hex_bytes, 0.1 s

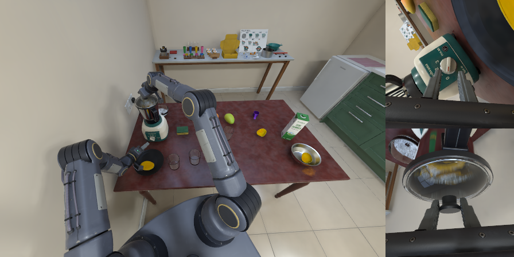R -295 468 676, -55 72 42, -61 0 -79, 35. L -321 742 497, 37 31 88, -62 79 -2, 28. Base. Head -26 49. Camera 1580, 0 75 66, 100 0 0

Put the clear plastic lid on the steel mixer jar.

80C7FC812800800800C4C800800800800800800BF9800800800800800
